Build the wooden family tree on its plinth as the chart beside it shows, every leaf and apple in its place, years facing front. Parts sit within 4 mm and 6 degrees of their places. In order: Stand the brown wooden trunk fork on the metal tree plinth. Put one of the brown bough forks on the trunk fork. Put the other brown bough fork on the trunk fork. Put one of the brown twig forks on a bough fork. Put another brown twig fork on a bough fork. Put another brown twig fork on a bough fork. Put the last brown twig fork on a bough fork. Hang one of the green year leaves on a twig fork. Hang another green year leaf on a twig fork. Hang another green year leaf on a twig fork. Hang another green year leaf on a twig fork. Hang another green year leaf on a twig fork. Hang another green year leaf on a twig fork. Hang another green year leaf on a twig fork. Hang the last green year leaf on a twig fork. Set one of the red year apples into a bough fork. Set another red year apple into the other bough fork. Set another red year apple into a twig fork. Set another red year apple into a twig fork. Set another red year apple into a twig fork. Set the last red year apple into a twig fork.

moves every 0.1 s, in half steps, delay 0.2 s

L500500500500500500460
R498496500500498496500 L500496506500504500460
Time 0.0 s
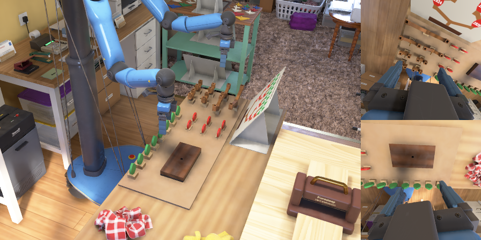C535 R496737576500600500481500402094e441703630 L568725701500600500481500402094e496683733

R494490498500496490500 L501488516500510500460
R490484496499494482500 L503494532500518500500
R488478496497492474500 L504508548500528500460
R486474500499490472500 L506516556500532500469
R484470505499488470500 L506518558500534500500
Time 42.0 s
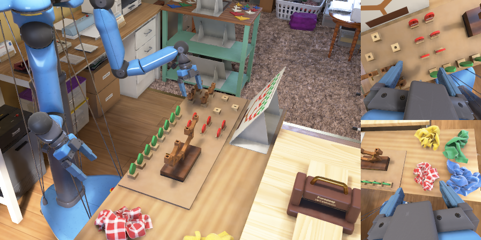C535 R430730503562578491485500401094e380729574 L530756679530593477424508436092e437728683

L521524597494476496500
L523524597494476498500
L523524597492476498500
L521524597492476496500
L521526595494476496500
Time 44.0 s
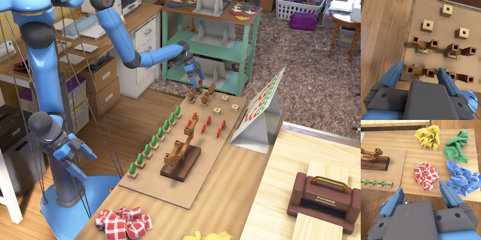C535 R430730503562578491485500401094e380729574 L542780733545587480460500408092e449723700

L500510500
hold
L500500500
L500500500500500500460
L498500500500500500460
L500500500500500500460
L500500500
hold
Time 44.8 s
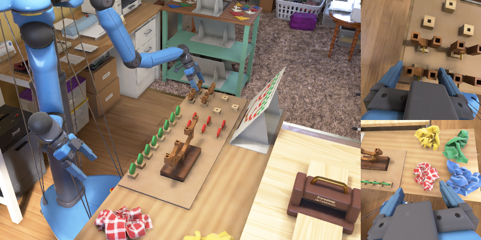C535 R430730503562578491485500401094e380729574 L542782733546587480460500408092e449723700

L500498500500500500460
L500500500500500500460
L500500500500500498490
L498500500500500498490
L498500500500500500490
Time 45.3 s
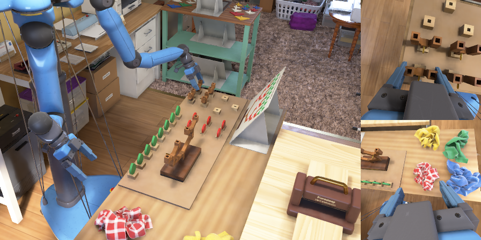C535 R430730503562578491485500401094e380729574 L542782733546587480460500408071e449723700

hold
hold
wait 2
L500484500
L500468500
L500460500
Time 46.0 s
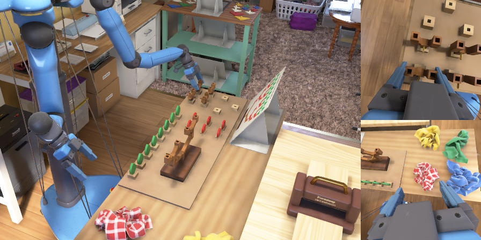C535 R430730503562578491485500401094e380729574 L542780733546587480460500408071e449723700

L500460492
L503460464
L504462436
L505462418
L505462410
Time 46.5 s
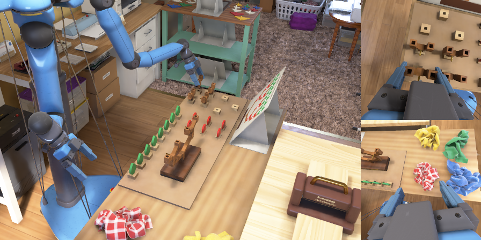C535 R430730503562578490485500401094e380729574 L542770727546587480460500408071e447724696

L505462408
L505462410498500500500
L505462410
L503462408
L501462406
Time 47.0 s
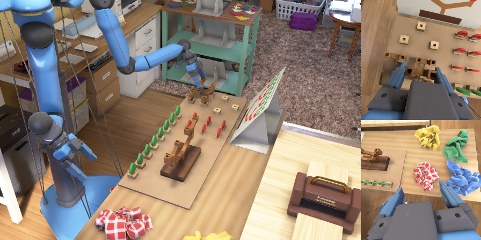C535 R430730503562578491485500401094e380729574 L543760703546587480460500408071e442726688

L497466406
L495468406
L493468406
L489470406
L487472408
